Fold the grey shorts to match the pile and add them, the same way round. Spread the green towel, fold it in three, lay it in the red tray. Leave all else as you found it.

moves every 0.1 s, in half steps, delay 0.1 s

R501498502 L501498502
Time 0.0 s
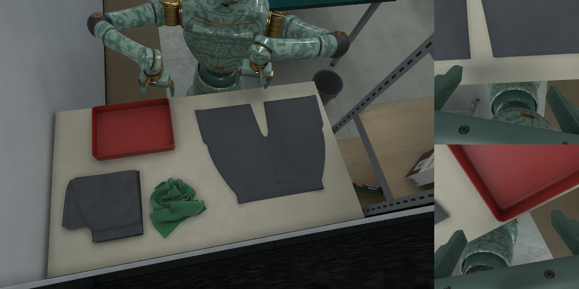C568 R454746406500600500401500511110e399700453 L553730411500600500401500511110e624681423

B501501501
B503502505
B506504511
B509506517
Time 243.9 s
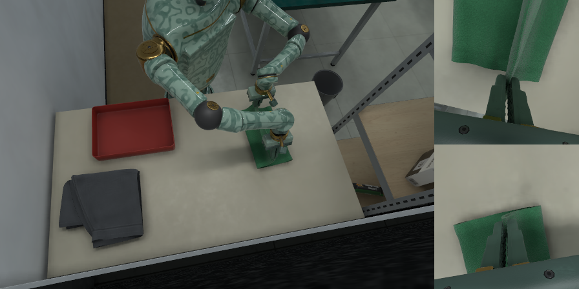C568 R579759340508594467403500475005e507683347 L563760404500600500403500475005e604712464

R529522509 L531524508e502528524
R527526508 L527526509
R524526506 L525526508
R522528505 L522528505
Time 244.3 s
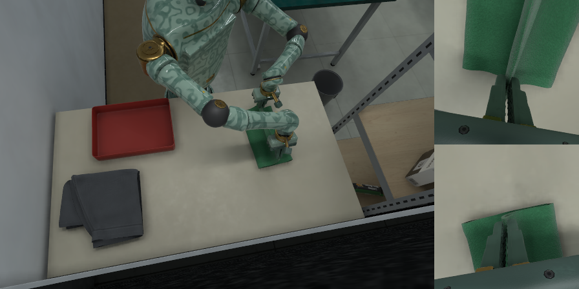C568 R586766342508594467403500475005e513688352 L571766406500600500403500475005e605717469

R520530505 L518530506
R516532504 L514532505
R509530504 L509532504
R504518501 L505520503
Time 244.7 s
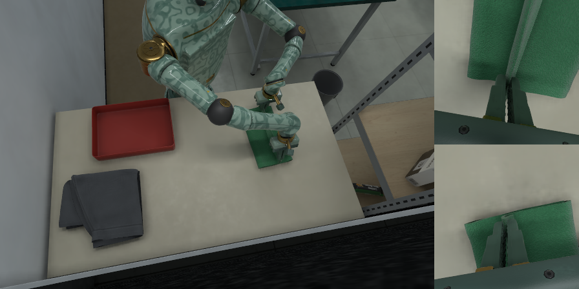C568 R590772343508594467403500475005e517694357 L574773407500600500403500475005e604721473

hold
hold
hold
R502502501 L502502501
R507506502 L506506500
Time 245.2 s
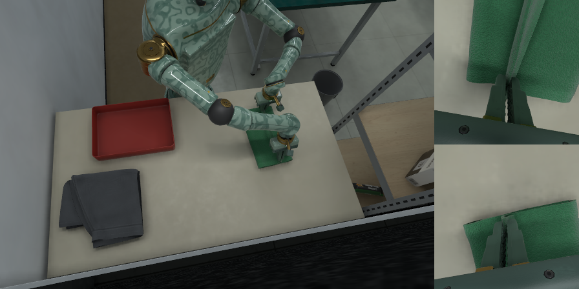C568 R591774343509594467403500475005e518696358 L575775407500600500403500475005e604723474

R507510504 L507510502
R507508502 L507508504
R507504502 L507504504
R507500502500500500510 L507502502500500500510
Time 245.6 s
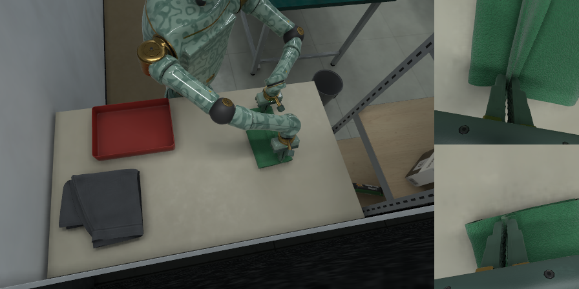C568 R592776343508594467403500475005e520698360 L576776408500600500403500475005e604724475

R509500502499500498507 L509500502500502500507
R511498503501500498514 L509498502501500498508
R511498503501500498500 L509498504
R511498503499500498513 L511498503501500498519
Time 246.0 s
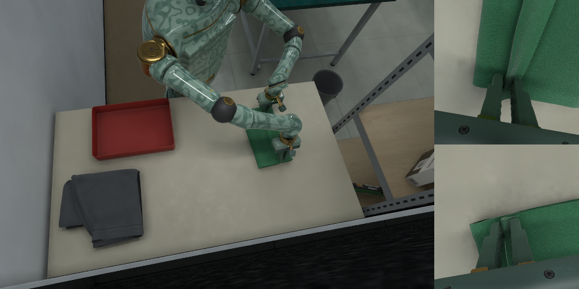C568 R594776344509594467403501475022e521699362 L578777408500600500403500475016e604724475

R511500503499500496500 L511498503
R511498503501500496511 L511498503499500498511
R509498504 L511498503499500496500
R509496504 L509496504
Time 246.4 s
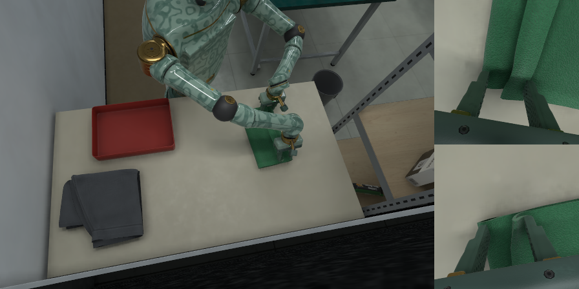C568 R597776344511594468403503475046e522700364 L581776409502600500403502475046e604723476

R507488502499500498500 L507488502501500498500
R504478501501500496503 L502480501501500498503
R502472499501500496500 L500474500501500496500
R501472502 L501472502
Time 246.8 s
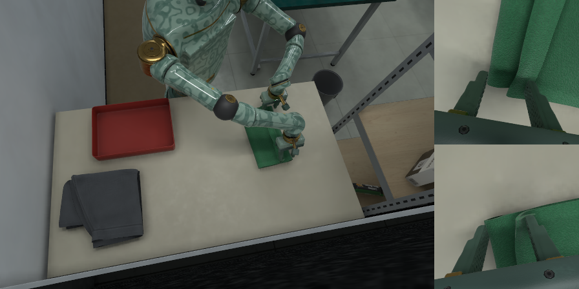C568 R598774345513594468403505475049e522699364 L582774409504600501403504475049e605721476

R501472502499500498500 L502474501501500498500
R502474501501500496500 L502476501501500498500e503488495
R500484500 L500484500
hold
